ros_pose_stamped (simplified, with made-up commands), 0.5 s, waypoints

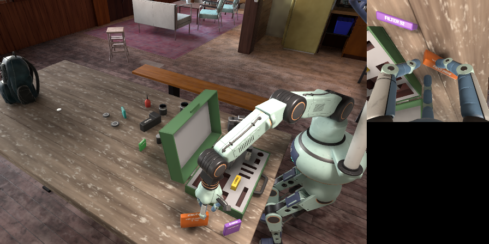R 450 503 105, 0 1 -100, 94 35 0, 36, tips 0 -26 147, 23 13 146, -23 13 146. Base. Camera 419 1040 921, 18 -78 -60, -97 -24 1
pose: {position: {x: 0.4503, y: 0.5030, z: 0.1053}, orientation: {x: -0.571, y: -0.821, z: -0.003, w: 0.001}}
gripper: {position: 0.0359}
thumb: {thumb_x: 0.0000, thumb_y: -0.0257, thumb_z: 0.1468}
index: {index_x: 0.0226, index_y: 0.0134, index_z: 0.1463}
middle: {middle_x: -0.0227, middle_y: 0.0125, middle_z: 0.1465}
base: {forward: 0.0000, left: 0.0000, turn_left: 0.000}

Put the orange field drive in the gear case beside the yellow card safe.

pose: {position: {x: 0.4513, y: 0.5026, z: 0.0701}, orientation: {x: -0.571, y: -0.821, z: 0.000, w: -0.001}}
gripper: {position: 0.0360}
index: {index_x: 0.0227, index_y: 0.0135, index_z: 0.1462}
middle: {middle_x: -0.0228, middle_y: 0.0125, middle_z: 0.1464}
base: {forward: -0.0001, left: 0.0002, turn_left: 0.000}
